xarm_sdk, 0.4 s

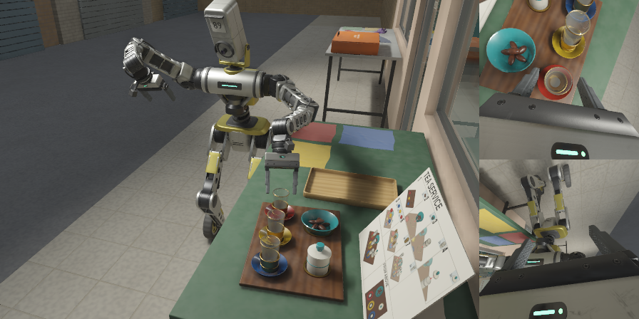R 369 -217 265, -57 17 -81, -10 -98 -14, 110. L 701 377 114, 56 14 -81, 23 -97 -1, 75. Base. Camera 1734 560 755, -85 -27 -45, -30 95 0
right.set_servo_cartesian([369.4, -216.8, 265.1, -169.9, 35.1, 0.2])
right.set_gripper_position(850)
left.set_servo_cartesian([700.9, 376.6, 113.6, -179.6, -35.6, 13.1])
left.set_gripper_position(580)
base.move(0.0, 0.0, 0.0)

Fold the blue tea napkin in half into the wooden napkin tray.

right.set_servo_cartesian([369.2, -216.9, 265.1, -169.9, 35.1, 0.2])
left.set_servo_cartesian([667.2, 354.5, 170.2, -179.7, -35.5, 13.2])
base.move(0.2, 0.0, 0.0)
